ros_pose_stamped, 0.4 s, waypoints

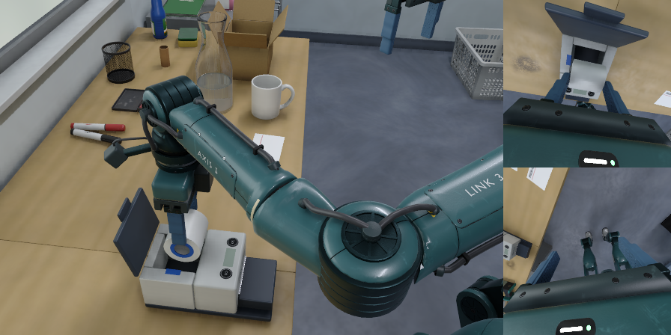R 411 64 330, 0 0 -100, 0 -100 0, 110. L 414 550 155, 2 0 -100, 70 -71 1, 62. Camera -31 779 660, 60 -49 -63, -61 -79 2
right_pose: {position: {x: 0.4113, y: 0.0645, z: 0.3303}, orientation: {x: -1.000, y: 0.000, z: 0.000, w: 0.000}}
right_gripper: {position: 0.1100}
left_pose: {position: {x: 0.4142, y: 0.5496, z: 0.1548}, orientation: {x: 0.926, y: 0.379, z: 0.006, w: 0.005}}
left_gripper: {position: 0.0618}

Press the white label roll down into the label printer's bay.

left_pose: {position: {x: 0.4188, y: 0.5614, z: 0.1398}, orientation: {x: 0.924, y: 0.383, z: 0.006, w: 0.005}}
left_gripper: {position: 0.0555}
